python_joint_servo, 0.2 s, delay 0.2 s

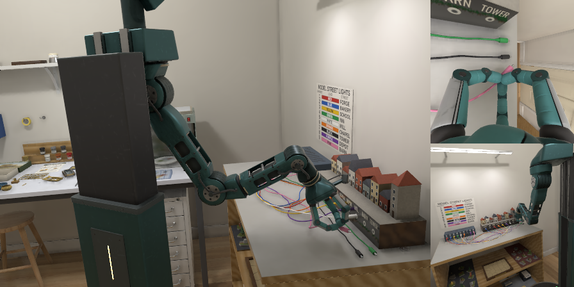R joints 71 23 95 16 -84 94, 222 -520 65, -24 -56 -79, -96 0 30, 1, tips 0 -10 137, 5 3 134, -9 5 137. Torso joints 666. Base. Camera -766 -664 572, 85 47 -24, 47 -88 -7
arm.servo_j([1.248, 0.398, 1.654, 0.275, -1.463, 1.649])
arm.gripper.move(0.001)
arm.move_thumb(0.000, -0.010, 0.137)
arm.move_index(0.005, 0.003, 0.134)
arm.move_middle(-0.009, 0.005, 0.137)
torso.move(0.666)
base.move(0.000, 0.000, 0.000)

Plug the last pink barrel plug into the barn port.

arm.servo_j([1.310, 0.410, 1.635, 0.510, -1.618, 1.242])
arm.gripper.move(0.000)
arm.move_thumb(0.000, 0.001, 0.129)
arm.move_index(-0.005, -0.003, 0.126)
arm.move_middle(0.004, -0.003, 0.125)
